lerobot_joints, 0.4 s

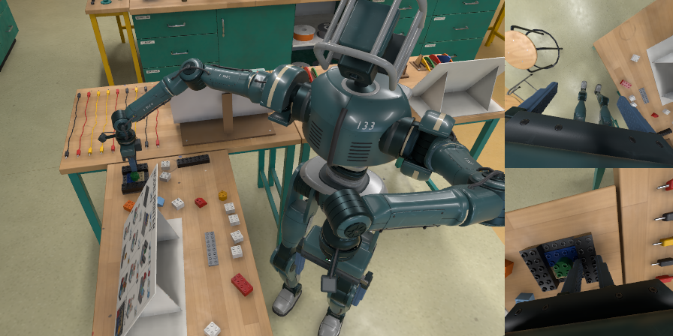R joints 59 87 -92 56 -71 62 8, 287 -709 37, 0 0 -100, -69 -72 0, 25. L joints 117 27 -101 72 -68 99 -135, 530 160 371, 0 0 -100, 0 -100 0, 110. Torso joints 488. Base. Camera 935 243 1044, -61 -39 -69, -55 84 1
{"right_j1.pos": 58.6, "right_j2.pos": 86.6, "right_j3.pos": -92.4, "right_j4.pos": 55.6, "right_j5.pos": -71.1, "right_j6.pos": 61.7, "right_j7.pos": 8.1, "right_grip.pos": 23, "left_j1.pos": 116.6, "left_j2.pos": 27.3, "left_j3.pos": -101.1, "left_j4.pos": 72.5, "left_j5.pos": -68.0, "left_j6.pos": 98.5, "left_j7.pos": -135.4, "left_grip.pos": 100, "t1.pos": 488.0, "forward.pos": 0.0, "left.pos": 0.0, "turn_left.pos": 0.0}

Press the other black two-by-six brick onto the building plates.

{"right_j1.pos": 58.6, "right_j2.pos": 86.5, "right_j3.pos": -92.4, "right_j4.pos": 55.5, "right_j5.pos": -71.1, "right_j6.pos": 61.8, "right_j7.pos": 8.0, "right_grip.pos": 36, "left_j1.pos": 116.6, "left_j2.pos": 27.3, "left_j3.pos": -101.1, "left_j4.pos": 72.5, "left_j5.pos": -68.0, "left_j6.pos": 98.5, "left_j7.pos": -135.4, "left_grip.pos": 100, "t1.pos": 488.4, "forward.pos": 0.0, "left.pos": 0.2, "turn_left.pos": 0.0}
